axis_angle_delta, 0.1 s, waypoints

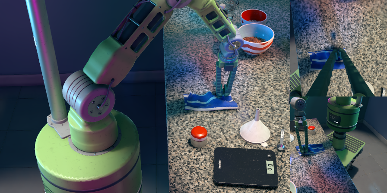R 694 86 951, 13 21 -97, 84 -54 0, 2. Camera -361 -1069 2232, 39 66 -64, 84 -54 -4

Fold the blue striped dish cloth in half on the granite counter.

position: 0.5 0.2 0.7; rotation: -0.77 0.62 -0.15 0.3; gripper: 0.4
